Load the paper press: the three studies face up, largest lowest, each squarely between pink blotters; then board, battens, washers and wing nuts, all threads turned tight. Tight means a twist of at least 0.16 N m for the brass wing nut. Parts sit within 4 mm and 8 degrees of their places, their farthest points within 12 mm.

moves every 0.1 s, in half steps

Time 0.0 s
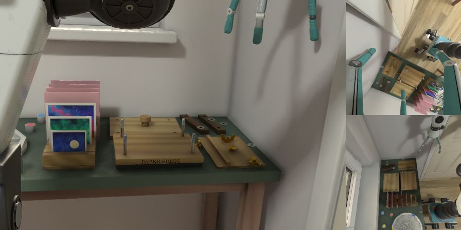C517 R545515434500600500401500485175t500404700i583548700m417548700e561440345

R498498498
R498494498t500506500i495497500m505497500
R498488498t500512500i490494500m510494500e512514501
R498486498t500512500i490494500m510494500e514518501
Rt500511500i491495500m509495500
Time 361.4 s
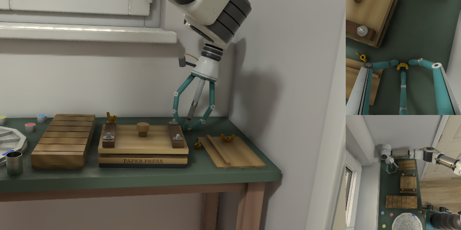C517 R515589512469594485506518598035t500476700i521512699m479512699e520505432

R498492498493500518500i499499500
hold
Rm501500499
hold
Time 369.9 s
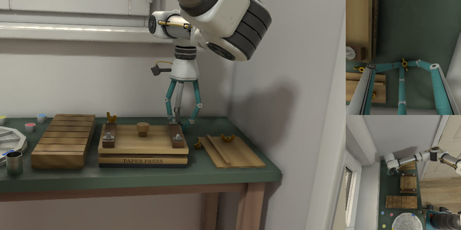C517 R511591510500600500525500597010t500489697i515509699m498495696e527511419

hold
hold
Rm509503498
hold
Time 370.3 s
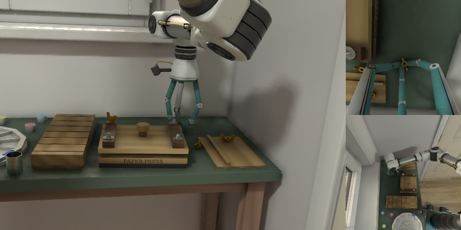C517 R511591510500600500525500597010t500489697i515509699m498495697e527511419

hold
R498492498
R498486498
R498474498
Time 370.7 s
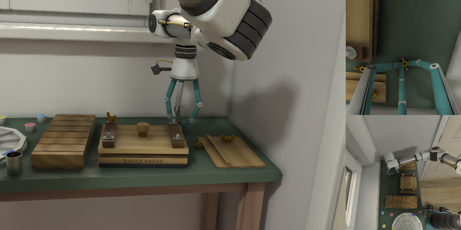C517 R511590510500600500525500597010t500489697i515509699m498495697e527510419

R498466496
R501468492
R503478486m509504497
R503502488i489491495
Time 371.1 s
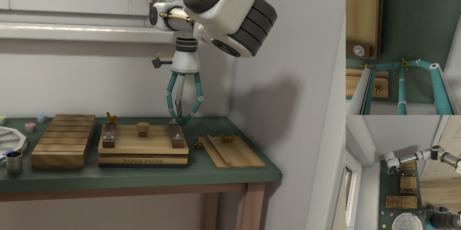C517 R512586509500600500525500597009t500489697i515509699m498496697e529509418

R503522490
R500530496
R498524498m509504498
R498514498
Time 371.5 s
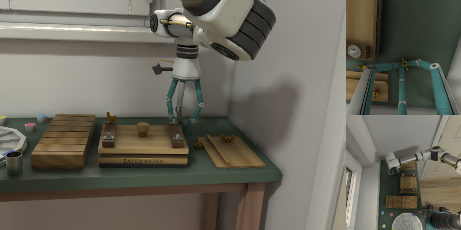C517 R512591508500600500525500597009t500489697i516508698m498496696e528510418

R498508498
hold
hold
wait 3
R498500498
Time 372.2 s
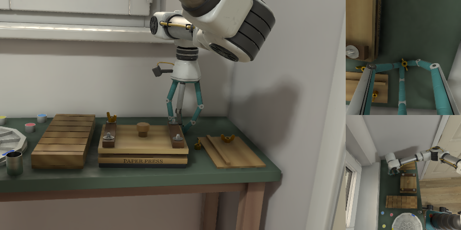C517 R512591508500600500525500597009t500489697i516508698m498496697e528511418

Rm509505498
Ri490492496
hold
hold
Rt500501500i495496498m505502499
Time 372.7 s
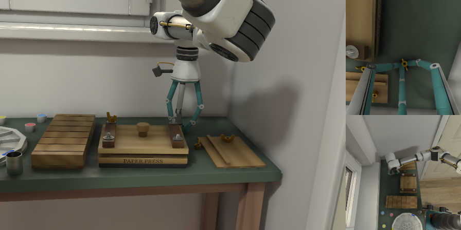C517 R512591508500600500525500597009t500489697i516508698m498496697e528511418

Rt500499500i499500500m500499500
Ri501500500m499501500
Rt500498500i501501500m499502500
Rt500498500i502501501m499502500
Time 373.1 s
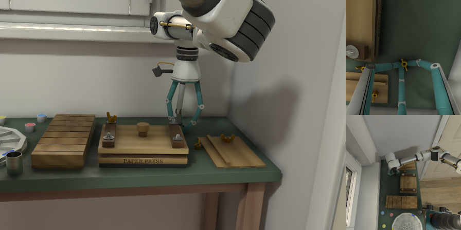C517 R512592508500600500525500597012t500487697i516509698m496496697e528511418

Rt500498500i503502501m498502500
Rt500491501i510506501m488510501
Rt500491502i512507502m481516502
Ri513508502m484514502
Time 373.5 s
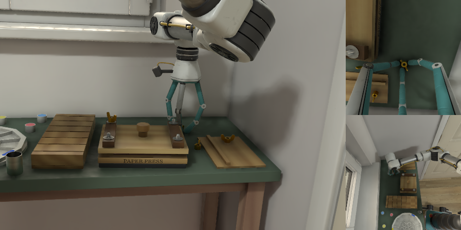C517 R512592508500600500525500597027t500479698i522512698m486505698e528511418

Rt500496502i510507502m489510502
Rt500496501i508505501m494506501
Rt500497501i499500501m498502501
Rm501500500
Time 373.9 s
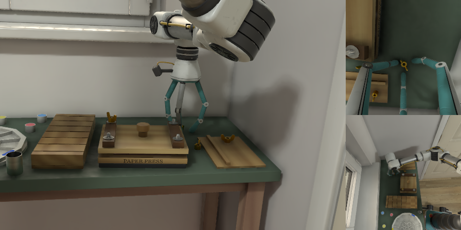C517 R512591508500600500525500597044t500476699i529517700m477513699e528511418

hold
R498500496i495497500
R498496496m501499500e504492502
R500490496i495497500
R500484496i495497500
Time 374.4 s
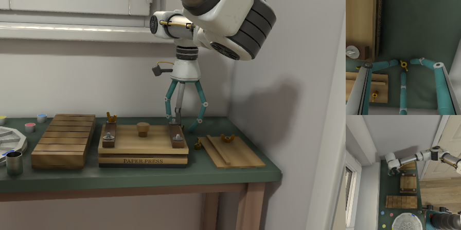C517 R512591508500600500525500597040t500475700i526515700m478513699e529510418

R498482498t500504499i496498499m504498499
R498486498t500501500i498499500m500500501
hold
Rt500498500
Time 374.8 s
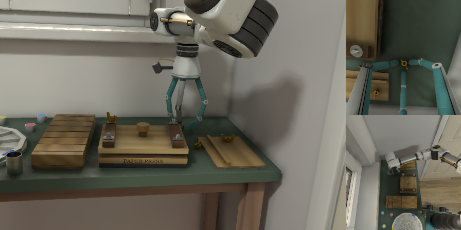C517 R512589508500600500525500597035t500477699i521512699m480512699e529509418

Rm499500500
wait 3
R494498500500498500500
R490500499500496500500
R488504499500494500500
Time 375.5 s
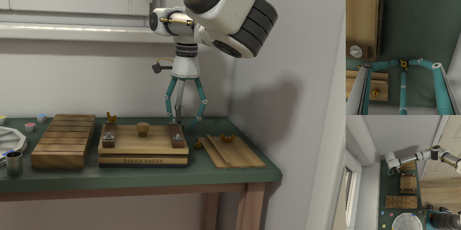C517 R512589508500600500524500597037t500475699i521512700m478512700e529509418

R488508497
R492508497
R494508498t500502500i497498500m503499500
Rt500504500i496497500m505497500
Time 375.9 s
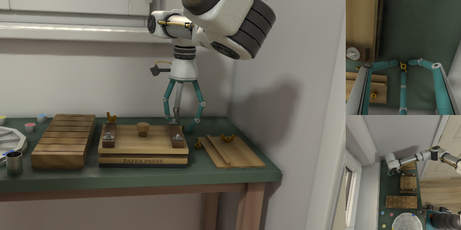C517 R511591508500600500523500597034t500476699i520512700m479512700e528510418

Rt500504500i496497500
Rt500504500i496497500m505497500
Rt500504500i495498500m505497500
Rt500504500i495498500
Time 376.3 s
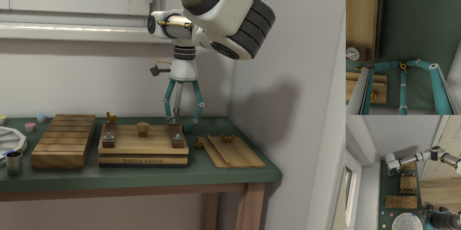C517 R511591508500600500523500597024t500481699i515508700m484509700e528510418

Rt500504500i495498500m505497500
Rt500504500i496497500m505498500
Rt500504500i496497500m505498500
Rt500504500i500499500m505497500
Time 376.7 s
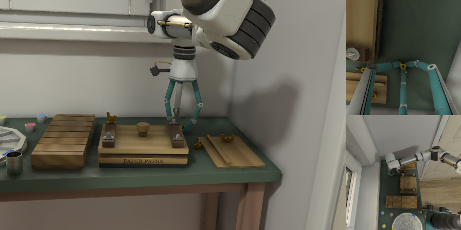C517 R511591508500600500523500597015t500485699i512507700m488507700e528510418

Rt500505500m501500500
Rt500501500i497498499m503499499
R498500498t500505498i490494497m508495497
Rt500508496i485491494m513492494
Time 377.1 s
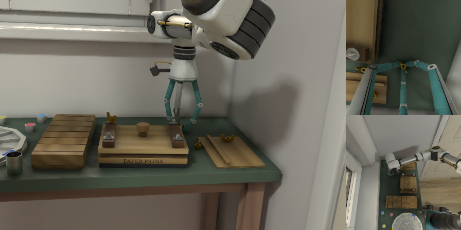C517 R511591508500600500523500597013t500487700i511507700m490506700e528510418

Rt500511496i483490494m515491494
Rm514493494
Ri485491494m513493495
Ri486491494
